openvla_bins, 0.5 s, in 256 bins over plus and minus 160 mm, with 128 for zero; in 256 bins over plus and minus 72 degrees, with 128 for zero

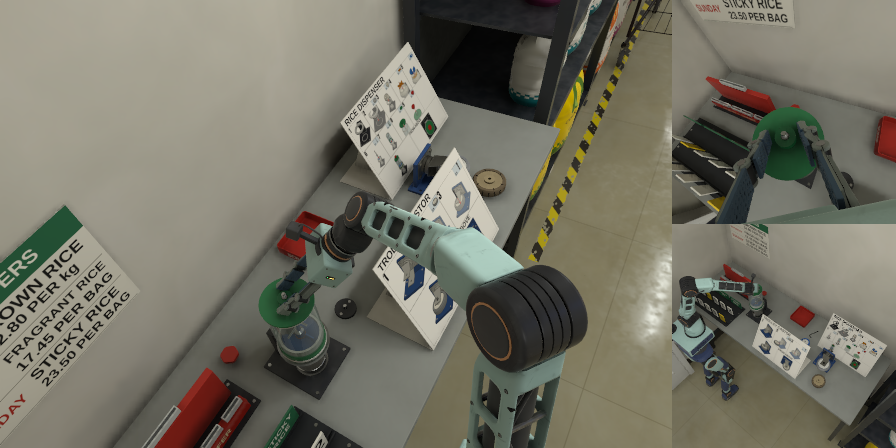R -98 142 994, -55 56 62, -10 -78 62, 44. Base. Camera 2046, -13 -61 -78

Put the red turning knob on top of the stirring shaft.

142 107 105 128 128 127 112 128 128 128
